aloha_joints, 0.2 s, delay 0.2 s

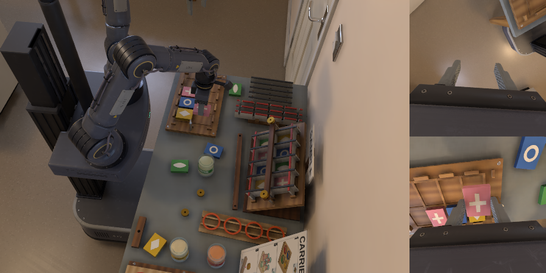R joints -48 46 -11 93 -9 59 50, 390 60 97, -5 -6 -100, -6 -100 6, 48. L joints 23 1 -11 95 -17 74 -71, 321 474 223, 0 0 -100, -64 -77 0, 65. Torso joints 467. Base. Camera 482 -830 1245, -5 55 -83, 99 11 1
[0.407, 0.010, -0.191, 1.658, -0.297, 1.286, -1.234, 0.59, -0.845, 0.806, -0.196, 1.624, -0.161, 1.030, 0.866, 0.44, 0.467, 0.000, 0.000, 0.000]

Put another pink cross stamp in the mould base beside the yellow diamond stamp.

[0.407, 0.009, -0.191, 1.658, -0.296, 1.286, -1.234, 0.59, -0.831, 0.881, -0.192, 1.630, -0.164, 0.951, 0.866, 0.35, 0.467, 0.000, 0.000, 0.000]
